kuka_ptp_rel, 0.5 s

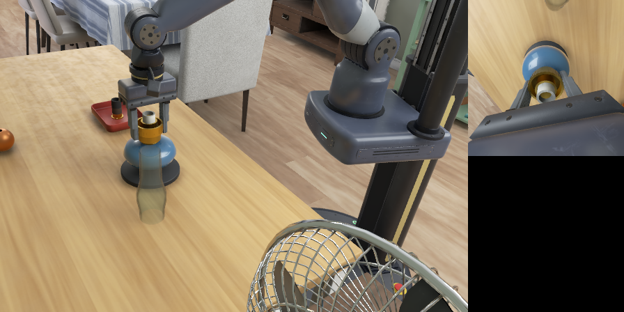R joints -11 54 63 0 63 78, 613 107 873, 0 0 -100, 93 38 0, 58. Torso joints 480. Base. Camera 647 926 1346, -23 -81 -55, -97 22 8

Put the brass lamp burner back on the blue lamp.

PTP_REL {A1 -0.01, A2 0.01, A3 0.05, A4 -0.04, A5 -0.24, A6 51.26}
GRIP(50.3)
